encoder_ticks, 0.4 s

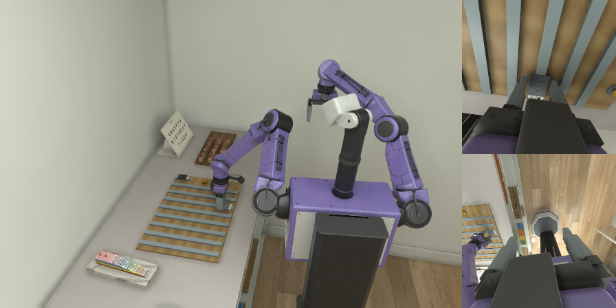R joints 146 -11 47 44 30 -131 88, 489 29 1269, 0 0 -100, 0 -100 0, 94. L joints 137 -9 -41 124 69 -46 18, 359 436 885, 0 0 -100, 99 -11 0, 47. Torso joints 730. Base. Camera -972 280 1998, 84 7 -54, 9 -100 1
3714,1925,2578,2549,2392,554,3055,94,3602,1944,1583,3455,2834,1521,2253,47,730,0,0,2048

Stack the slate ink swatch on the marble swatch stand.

3714,1925,2578,2549,2392,554,3055,94,3594,1953,1590,3453,2839,1536,2241,47,730,0,0,2048
